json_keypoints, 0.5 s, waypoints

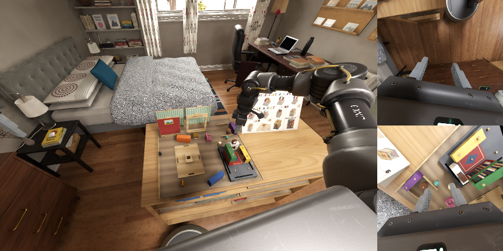R 548 -427 159, 0 -1 -100, -84 55 0, 47. L 421 360 462, 0 0 -100, -90 44 0, 59. Base. Head -15 47. Camera 128 -21 718, 66 -18 -73, -26 -96 0
{"right": {"points": [548.6, -425.5, 278.8, 576.2, -444.9, 158.9, 519.9, -408.2, 158.8]}, "left": {"points": [420.7, 360.7, 581.9, 385.0, 377.7, 461.9, 456.1, 343.2, 461.9]}, "base": [0.0, 0.0, 0.000], "head": [-0.266, 0.812]}

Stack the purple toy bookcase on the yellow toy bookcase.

{"right": {"points": [600.7, -480.8, 241.2, 636.6, -506.0, 124.6, 618.8, -441.2, 124.4]}, "left": {"points": [420.3, 360.6, 582.1, 384.5, 377.5, 462.1, 455.7, 343.1, 462.1]}, "base": [0.2, 0.0, 0.000]}
